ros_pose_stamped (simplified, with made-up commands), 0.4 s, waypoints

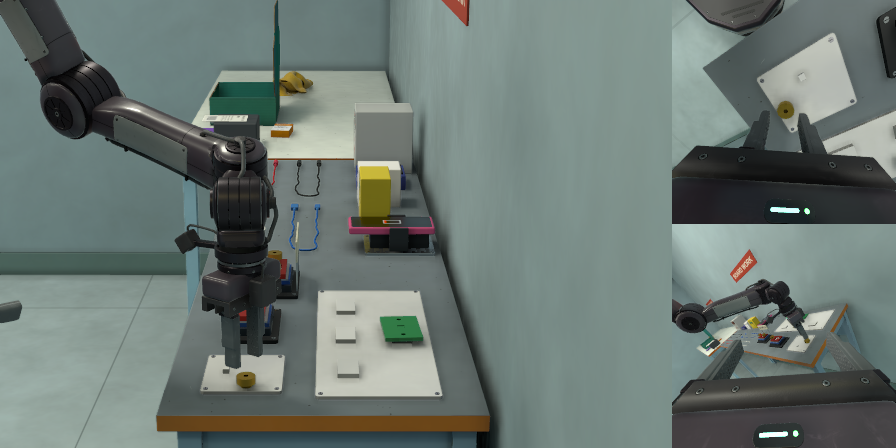R 306 -183 249, 51 86 -7, 76 -49 -44, 110. L 487 125 50, 0 0 -100, 32 95 0, 37. Base. Camera 963 -1161 651, -25 92 -29, 96 26 0
right_pose: {position: {x: 0.3062, y: -0.1834, z: 0.2493}, orientation: {x: -0.701, y: -0.209, z: -0.502, w: 0.461}}
right_gripper: {position: 0.1100}
left_pose: {position: {x: 0.4866, y: 0.1245, z: 0.0504}, orientation: {x: 0.163, y: 0.987, z: 0.001, w: 0.001}}
left_gripper: {position: 0.0366}
base: {forward: 0.0000, left: 0.0000, turn_left: 0.000}

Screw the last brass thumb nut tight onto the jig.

right_pose: {position: {x: 0.3062, y: -0.1838, z: 0.2492}, orientation: {x: -0.701, y: -0.209, z: -0.502, w: 0.461}}
left_pose: {position: {x: 0.4872, y: 0.1278, z: 0.0190}, orientation: {x: 0.160, y: 0.987, z: -0.003, w: 0.001}}
base: {forward: -0.0001, left: 0.0001, turn_left: 0.000}
